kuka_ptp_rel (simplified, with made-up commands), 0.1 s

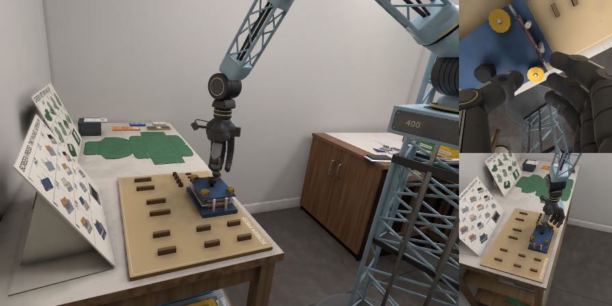R joints 34 52 -18 103 30 30 64, 500 -493 109, 0 -1 -100, -72 -69 0, 30, tips 0 -28 176, 30 25 178, 0 25 178, -30 26 178. Torso joints 715. Camera 1022 241 472, -58 -75 -32, -81 58 9

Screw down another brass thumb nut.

PTP_REL {A1 1.83, A2 -0.42, A3 2.49, A4 0.09, A5 -4.10, A6 -0.69, A7 -8.66}
